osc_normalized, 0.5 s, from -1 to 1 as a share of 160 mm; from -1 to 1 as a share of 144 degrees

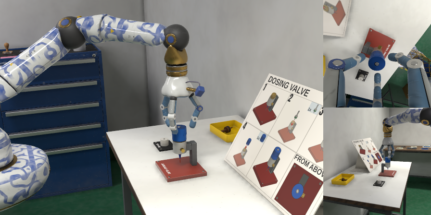R 589 -172 964, 0 0 -100, -98 19 0, 61, tips 0 -40 147, 34 18 147, -32 20 146. Camera 144 -1215 1351, 34 90 -28, 93 -36 -4

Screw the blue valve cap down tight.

[-0.335, 0.039, 0.441, 0.000, 0.000, 0.000, -0.27, 0.000, -0.042, 0.001, 0.038, 0.021, 0.001, -0.038, 0.020, 0.001]
